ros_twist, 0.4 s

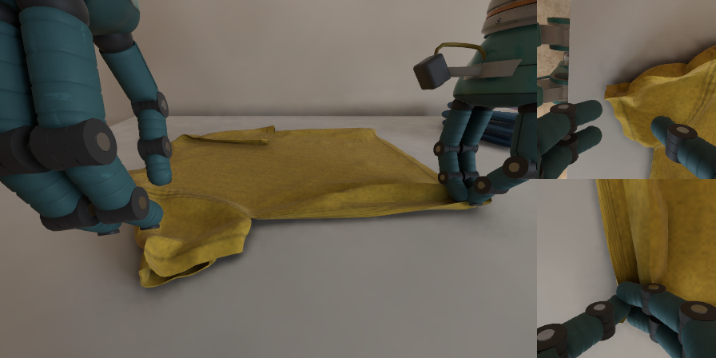R 388 -221 824, -14 -1 -99, 99 -1 -14, 0, tips 0 -5 144, 12 1 144, -12 7 147. L 313 84 874, -3 -10 -100, 99 10 -4, 38, tips 0 28 146, 12 -27 147, -12 -27 147. Base. Head 0 29. Camera 188 0 946, 88 0 -48, 0 -100 0

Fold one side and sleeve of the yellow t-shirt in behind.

right_twist: {linear: {x: 0.000, y: 0.000, z: 0.000}, angular: {x: 0.00, y: 0.00, z: 0.00}}
right_gripper: {position: 0.000}
right_thumb: {thumb_x: 0.000, thumb_y: 0.000, thumb_z: 0.000}
right_index: {index_x: 0.000, index_y: 0.000, index_z: 0.000}
right_middle: {middle_x: 0.000, middle_y: 0.000, middle_z: 0.000}
left_twist: {linear: {x: 0.001, y: -0.012, z: 0.002}, angular: {x: 0.13, y: -0.02, z: 0.52}}
left_gripper: {position: 0.038}
left_thumb: {thumb_x: 0.000, thumb_y: 0.000, thumb_z: 0.000}
left_index: {index_x: 0.000, index_y: 0.000, index_z: 0.000}
left_middle: {middle_x: 0.000, middle_y: 0.000, middle_z: 0.000}
cmd_vel: {linear: {x: 0.000, y: 0.000}, angular: {z: 0.000}}
head: {pan: 0.00, tilt: 0.00}
